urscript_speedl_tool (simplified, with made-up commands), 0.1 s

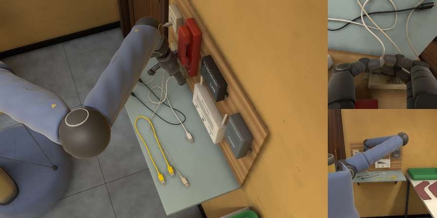R 49 1159 893, 27 93 25, -52 -8 85, 6, tips 0 -17 159, 15 12 161, -15 11 161. Base. Camera 1238, 0 85 53, 100 0 0

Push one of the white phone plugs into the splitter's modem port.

speedl(in_tool([-0.010, -0.002, 0.003, 0.00, 0.00, 0.00]), a=5)
rq_move(251)
set_thumb([0.000, 0.000, 0.000])
set_index([0.000, 0.000, 0.000])
set_middle([0.000, 0.000, 0.000])
set_base([0.000, 0.000, 0.00])
